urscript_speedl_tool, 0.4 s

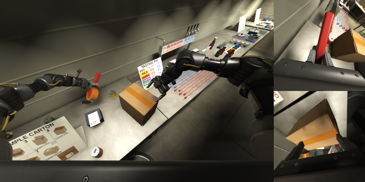R 110 501 400, -43 90 -3, 42 18 -89, 110. L -350 565 554, 68 59 44, 69 -28 -67, 22. Base. Head 0 50. Camera 785, 0 77 64, 100 0 0

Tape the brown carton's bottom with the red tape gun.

speedl(in_tool([0.028, 0.221, 0.036, 0.83, -0.53, 1.44]), a=5) # right
rq_move(0) # right
speedl(in_tool([-0.260, -0.135, -0.054, 0.39, -1.06, 0.24]), a=5) # left
rq_move(255) # left
set_base([0.000, 0.000, 0.000])
set_head([0.00, 0.00])
